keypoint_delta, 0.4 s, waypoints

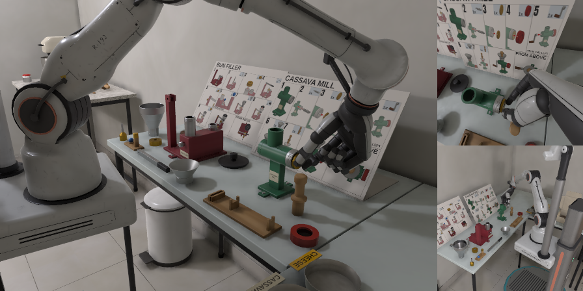R 212 322 761, -66 74 14, 67 49 55, 1, tips 22 50 177, 23 83 178, 8 62 105, -14 57 94, -30 56 85. Base. Camera 435, 0 35 94, 100 0 0

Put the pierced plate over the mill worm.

R496500505498497497504501502t500499500i500501500m500500500r500500501l501500500 B500500500
